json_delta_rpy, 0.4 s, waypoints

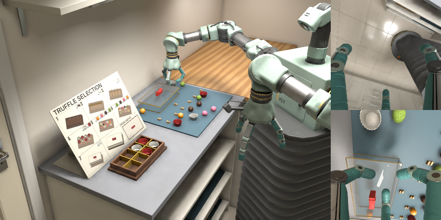R 266 -716 929, 0 1 -100, -29 96 1, 46, tips 0 -31 133, 27 15 132, -27 15 133. L 409 192 1158, 0 0 -100, 0 -100 0, 142, tips 0 82 147, 71 -41 147, -71 -41 147. Base. Camera 1008 903 1786, -35 -79 -50, -92 40 0

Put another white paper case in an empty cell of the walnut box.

{"right": {"position": {"x": -55.1, "y": -103.7, "z": -13.5}, "rotation": {"roll": -0.3, "pitch": 0.1, "yaw": 5.2}, "grip": 0.33, "thumb": {"thumb_x": 0.0, "thumb_y": -0.1, "thumb_z": 0.0}, "index": {"index_x": 0.1, "index_y": 0.1, "index_z": -0.1}, "middle": {"middle_x": -0.5, "middle_y": -0.2, "middle_z": 0.4}}, "left": {"position": {"x": 0.3, "y": -0.2, "z": -0.1}, "rotation": {"roll": 0.0, "pitch": -0.1, "yaw": 0.0}}, "base": {"forward": 0.1, "left": 0.1, "turn_left": 0.0}}
